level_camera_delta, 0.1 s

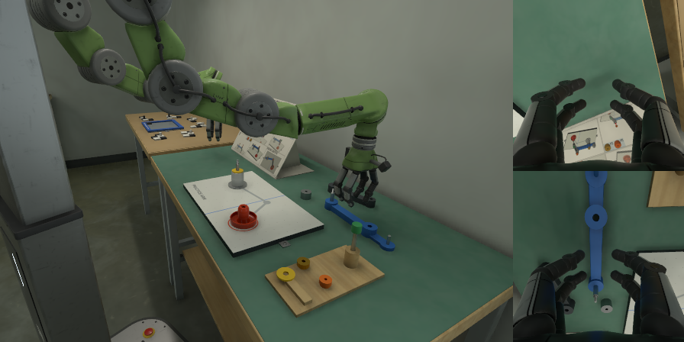R 283 379 744, -2 100 0, -88 -2 -47, 38, tips 19 -27 147, 18 27 147, -18 27 146, -18 -27 147. L -181 362 1293, 1 100 0, 2 0 100, 38, tips 18 27 147, 18 -27 147, -18 -27 147, -18 27 147. Base. Camera 461, 1 38 93, 100 -2 0

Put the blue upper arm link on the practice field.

R512519493501504498499t500500500i500500500m500500500r500500500 L500500500500500500499i500500500m500500500r500500500 B500500500
